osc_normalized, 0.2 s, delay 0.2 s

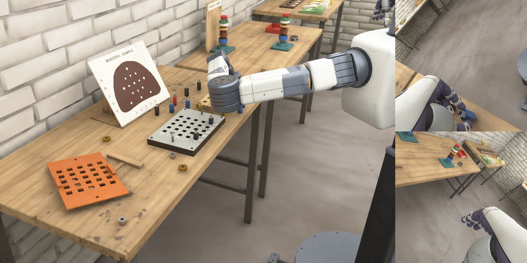R 398 -341 328, 0 0 -100, 88 -48 0, 96, tips 15 -12 123, 21 106 124, 4 106 125, -13 107 122, -28 104 102. L 472 290 40, 0 0 -100, -5 100 0, 9, tips 15 -30 124, 15 -63 126, 6 -44 74, -10 -40 66, -21 -39 60. Base. Camera -732 1107 726, 77 -40 -49, -46 -89 0

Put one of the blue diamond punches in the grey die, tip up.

[0.000, 0.000, 0.000, 0.000, 0.000, 0.000, -1.00, 0.000, 0.000, 0.000, 0.000, 0.000, 0.000, 0.000, 0.000, 0.000, 0.000, 0.000, 0.000, 0.000, 0.000, 0.000, 0.000, 0.000, 0.000, 0.000, 0.000, 0.000, 1.00, 0.000, -0.007, 0.000, 0.007, 0.017, 0.001, 0.000, 0.000, 0.000, 0.000, 0.000, 0.000, 0.000, 0.000, 0.000, 0.000, 0.000, 0.000]
